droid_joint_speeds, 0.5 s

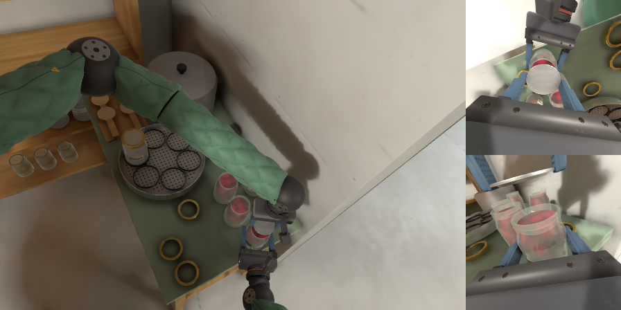R joints 71 50 -121 105 -63 -43 -42, 761 -183 881, 82 55 -16, 56 -83 0, 76. L joints 88 7 -108 85 88 -72 113, 755 -186 983, 0 0 -100, -56 83 0, 64. Torso joints 838. Base. Camera 374 -191 1811, 51 22 -83, 61 -78 16

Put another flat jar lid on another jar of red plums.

[0.00, 0.00, 0.00, 0.00, 0.00, 0.00, 0.00, 0.40, -0.04, -0.01, -0.01, -0.03, -0.03, 0.02, 0.00, 0.50, 0.000, 0.000, 0.000, 0.000]
